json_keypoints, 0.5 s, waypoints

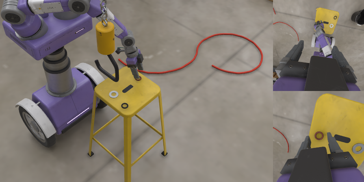R 489 195 700, 25 12 -96, 43 -90 0, 56. L 470 187 1197, 0 0 -100, 0 -100 0, 94. Camera 1388 -785 2036, -45 49 -74, 72 69 2
{"right": {"points": [458.6, 180.8, 815.7, 472.4, 229.6, 700.5, 504.8, 160.8, 700.3]}, "left": {"points": [469.8, 187.6, 1316.9, 470.1, 130.5, 1196.9, 469.9, 244.5, 1196.8]}}

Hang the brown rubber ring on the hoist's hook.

{"right": {"points": [464.2, 184.2, 791.1, 477.3, 233.2, 675.7, 510.1, 163.5, 675.5]}, "left": {"points": [470.0, 187.8, 1317.3, 470.3, 130.7, 1197.4, 470.2, 244.7, 1197.3]}}
